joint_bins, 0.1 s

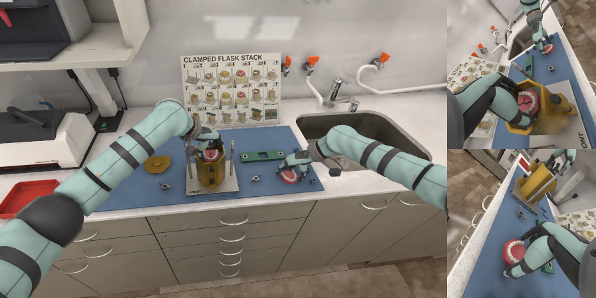R joints 38 64 -46 78 123 -62 -43, 493 -336 23, 1 2 -100, 47 88 2, 46, tips 13 0 105, 13 79 106, 5 37 62. L joints 65 13 -42 67 81 -78 11, 544 -78 128, 1 -2 -100, -47 88 -2, 35, tips 11 -7 105, 12 -72 106, 5 -37 61. Torso joints 338. Camera 94 -20 583, 71 -15 -69, -20 -98 1

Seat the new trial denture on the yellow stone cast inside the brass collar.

128 128 128 128 128 128 128 145 128 128 128 128 128 128 128 128 128 128 128 128 128 128 128 128 109 127 130 128 128 126 128 128 128 128 128
